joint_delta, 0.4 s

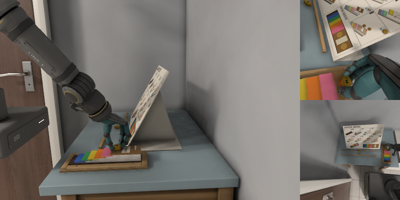R joints 62 44 49 124 8 5 -71, 451 -14 835, 0 0 -100, 81 59 0, 18, tips 12 21 104, 20 52 105, 5 52 105. Torso joints 558. Base. Camera 533 -649 1101, 3 98 -20, 100 -4 -3

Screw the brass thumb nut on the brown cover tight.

R246387391589971128718485t503514497i499492498m500495498 B500500500
